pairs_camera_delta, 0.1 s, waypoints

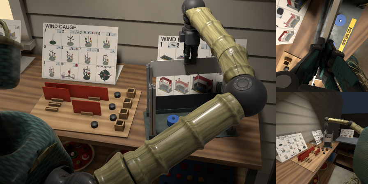R 218 -134 1397, 3 80 59, 6 59 -80, 3. Base. Camera 1040, -3 -79 -61

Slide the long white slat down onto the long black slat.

position x=+0 y=+27 z=+20 rotation rx=+0.4 ry=+0.0 rz=-0.2 grip=-3 | base forward=+1 left=+0 turn_left=+0.0
